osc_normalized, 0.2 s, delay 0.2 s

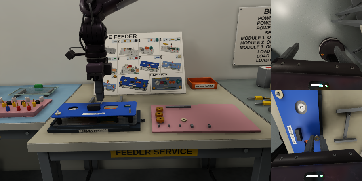R 511 -131 77, 0 0 -100, 64 -77 0, 17. L 486 356 158, 0 0 -100, 0 -100 0, 110. Base. Camera -14 278 307, 63 -71 -31, -76 -65 -4

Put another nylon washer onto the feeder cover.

[0.001, 0.002, -0.036, 0.000, 0.000, 0.000, 0.99, 0.000, 0.000, 0.000, 0.000, 0.000, 0.000, -1.00, 0.000, 0.000, 0.000]
